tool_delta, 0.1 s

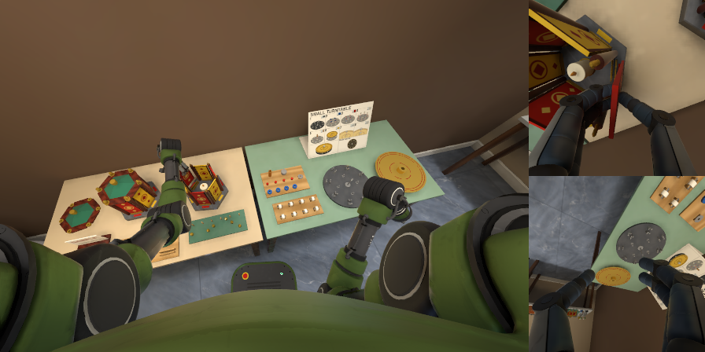R 437 663 238, 28 91 32, -75 0 66, 61, tips 0 -40 145, 12 38 147, -12 38 147. L -432 846 512, 10 99 -3, -90 10 42, 1, tips 0 9 145, 12 -9 146, -12 -9 146. Base. Head -3 60. Camera 1823, 0 87 50, 100 0 0

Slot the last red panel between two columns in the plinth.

R500500500500500500501t500499500i500500500m500500500 L501484504500499501499t500489495i500509496m500508496 B500500500
